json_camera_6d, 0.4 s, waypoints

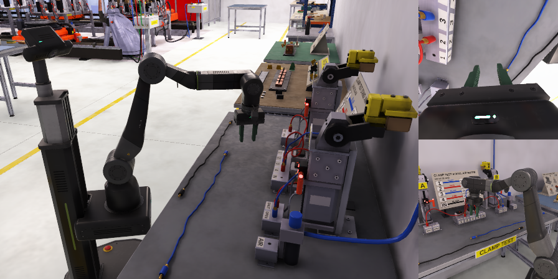R 153 -6 1394, -1 86 51, -98 8 -16, 40. Base. Camera 1548, -1 -91 -42
{"arm": {"position": [0.153, -0.006, 1.394], "rotation": [0.174, 0.500, -0.849, -0.985, 0.078, -0.156], "gripper": 0.040}, "base": [0.000, 0.000, 0.000]}

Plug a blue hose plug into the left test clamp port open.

{"arm": {"position": [0.109, -0.001, 1.443], "rotation": [-0.063, 0.786, -0.615, -0.997, -0.022, 0.074], "gripper": 0.040}, "base": [0.000, 0.000, 0.000]}
